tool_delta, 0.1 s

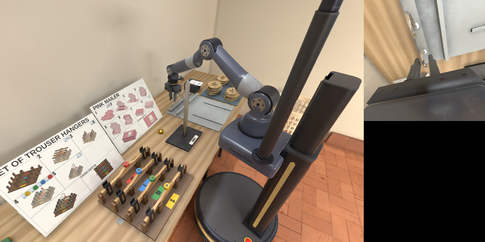R -42 677 1152, 0 100 1, 87 1 -48, 23. Base. Camera 776, 2 60 80, 100 -4 0

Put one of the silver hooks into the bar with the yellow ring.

R500501522500500500500
